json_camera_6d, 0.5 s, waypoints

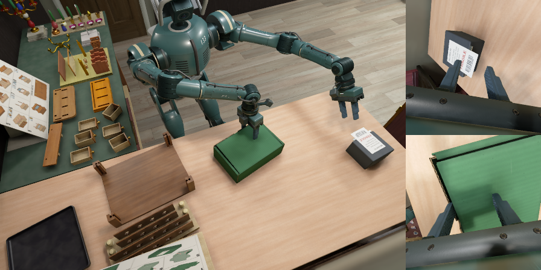R 203 -15 1067, 12 65 75, 54 59 -60, 66. L 611 -80 1015, 33 89 31, -34 -20 92, 42. Base. Camera 968, -5 -57 -82
{"right": {"position": [0.203, -0.015, 1.067], "rotation": [0.830, -0.479, 0.286, 0.545, 0.585, -0.601], "gripper": 0.066}, "left": {"position": [0.611, -0.080, 1.015], "rotation": [-0.880, 0.412, -0.234, -0.337, -0.198, 0.920], "gripper": 0.042}, "base": [0.000, 0.000, 0.000]}

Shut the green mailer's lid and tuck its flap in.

{"right": {"position": [0.204, -0.005, 1.085], "rotation": [0.830, -0.475, 0.292, 0.545, 0.583, -0.603], "gripper": 0.066}, "left": {"position": [0.646, -0.092, 1.039], "rotation": [-0.883, 0.412, -0.226, -0.283, -0.082, 0.956], "gripper": 0.042}, "base": [0.000, 0.000, 0.000]}
